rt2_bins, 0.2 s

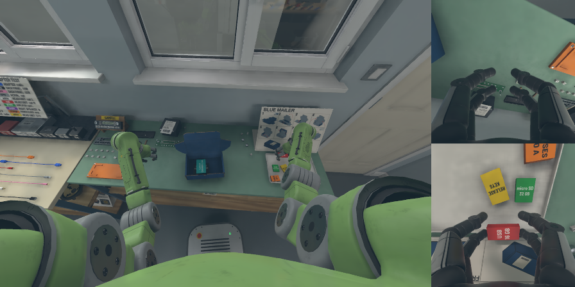R 512 -462 61, 0 0 -100, 8 100 0, 52, tips 18 -34 147, 18 34 147, -18 37 147, -18 -37 147. L 518 345 142, 26 4 -97, -17 99 0, 26, tips 18 21 147, 18 -21 147, -18 -21 147, -18 21 146. Base. Camera 104 -5 858, 56 -4 -83, -6 -100 0

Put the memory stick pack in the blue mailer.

0 128 128 130 128 128 128 147 128 128 128 128 128 128 128 127 128 128 129 128 128 128 128 128 128 128 203 128 128 128 128 128 128 128 128 128 128 128 128 128 128 128
